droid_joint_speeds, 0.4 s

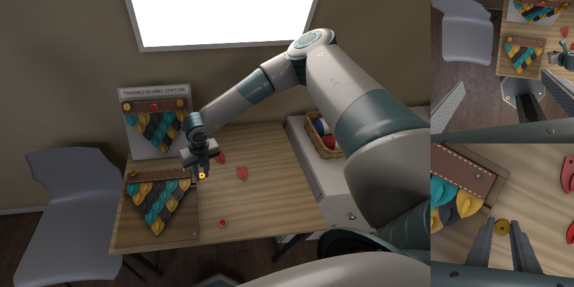R joints 88 27 -123 107 -103 59 -100, 524 -129 90, -1 0 -100, 8 -100 0, 26. L joints 143 20 -124 71 -42 98 -141, 611 170 690, 0 0 -100, 0 -100 0, 128. Torso joints 828. Base. Head -21 50. Camera 128 -28 768, 59 -24 -77, -37 -93 0

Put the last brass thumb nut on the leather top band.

[-0.02, -0.25, 0.07, -0.44, 0.27, 0.01, -1.20, 0.88, 0.00, 0.00, 0.00, 0.00, 0.00, 0.00, 0.00, 0.00, 0.000, 0.000, 0.000, 0.000, 0.00, 0.00]
